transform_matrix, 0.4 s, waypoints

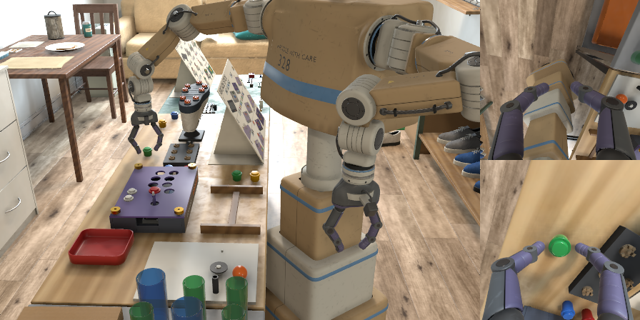R 296 -607 28, 0 0 -100, -99 14 0, 45, tips 0 -31 146, 0 31 147. L 246 367 163, 0 0 -100, 93 -37 0, 32, tips 0 24 146, 0 -24 147. Base. Camera 871 969 749, -47 -77 -43, -85 53 -2
right matrix: -0.142 -0.990 0.003 0.296 -0.990 0.142 0.003 -0.607 -0.003 -0.002 -1.000 0.028; gripper: 0.045; thumb: 0.000 -0.031 0.146; index: 0.000 0.031 0.147
left matrix: 0.374 0.927 0.003 0.246 0.927 -0.374 0.004 0.367 0.005 0.001 -1.000 0.163; gripper: 0.032; thumb: 0.000 0.024 0.146; index: 0.000 -0.024 0.147
base: 0.000 0.000 0.000

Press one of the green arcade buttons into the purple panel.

right matrix: -0.142 -0.990 0.003 0.296 -0.990 0.142 0.002 -0.607 -0.003 -0.003 -1.000 0.028; gripper: 0.033; thumb: 0.000 -0.024 0.146; index: 0.000 0.024 0.147
left matrix: 0.374 0.927 0.002 0.246 0.927 -0.374 0.003 0.367 0.003 0.000 -1.000 0.163; index: 0.000 -0.025 0.146
